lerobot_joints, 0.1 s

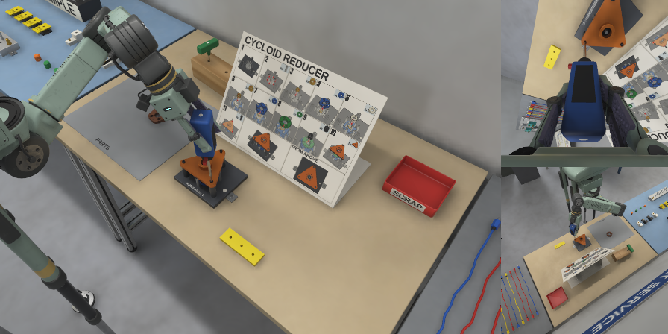R joints -9 110 55 112 -101 -97 -53, 501 -374 227, 24 -38 -90, 84 55 -1, 41. Torso joints 586. Base. Camera 127 -839 831, 47 43 -77, 66 -76 -2
{"j1.pos": -8.9, "j2.pos": 109.6, "j3.pos": 54.8, "j4.pos": 111.6, "j5.pos": -101.3, "j6.pos": -97.2, "j7.pos": -53.2, "grip.pos": 35, "t1.pos": 586.1, "forward.pos": 0.0, "left.pos": 0.0, "turn_left.pos": 0.0}

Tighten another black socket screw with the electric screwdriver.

{"j1.pos": -8.9, "j2.pos": 109.2, "j3.pos": 55.3, "j4.pos": 112.0, "j5.pos": -100.9, "j6.pos": -96.8, "j7.pos": -53.3, "grip.pos": 27, "t1.pos": 585.7, "forward.pos": 0.0, "left.pos": 0.1, "turn_left.pos": 0.0}
